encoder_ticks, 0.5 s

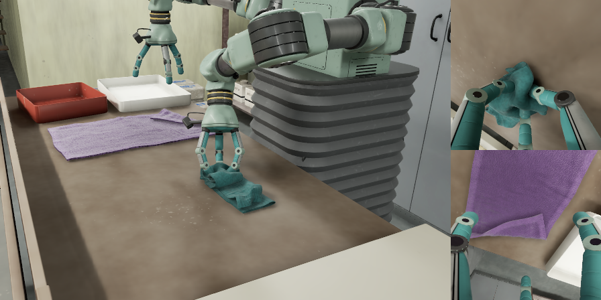R joints 110 60 -104 120 -114 107 -60, 412 -298 158, 0 1 -100, -9 -100 -1, 142, tips 0 -83 146, 71 41 147, -71 41 146. L joints 93 17 -113 116 -142 114 -51, 425 128 19, 17 39 -91, -37 -83 -42, 26, tips 0 11 147, 22 -14 147, -22 -14 148. Torso joints 329. Base. Camera 848 959 440, -43 -82 -37, -89 46 2
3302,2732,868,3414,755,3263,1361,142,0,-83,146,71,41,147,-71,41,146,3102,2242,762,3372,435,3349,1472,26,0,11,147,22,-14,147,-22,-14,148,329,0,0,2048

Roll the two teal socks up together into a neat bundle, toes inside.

3302,2732,868,3413,755,3263,1360,142,0,-83,147,71,41,147,-71,41,146,3097,2241,760,3369,433,3345,1473,3,0,-1,141,5,-3,139,-3,-2,140,329,0,0,2048
